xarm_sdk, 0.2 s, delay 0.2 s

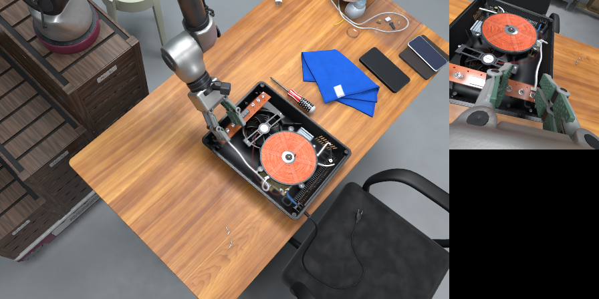R 371 -625 98, 2 -73 -68, -100 -3 0, 52. Camera -39 -893 1148, 31 20 -93, 69 -72 7
arm.set_servo_cartesian([371.2, -624.8, 98.1, -179.9, -47.0, -88.3])
arm.set_gripper_position(394)

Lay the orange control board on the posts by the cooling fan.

arm.set_servo_cartesian([369.5, -610.5, 84.9, -180.0, -46.9, -87.7])
arm.set_gripper_position(332)
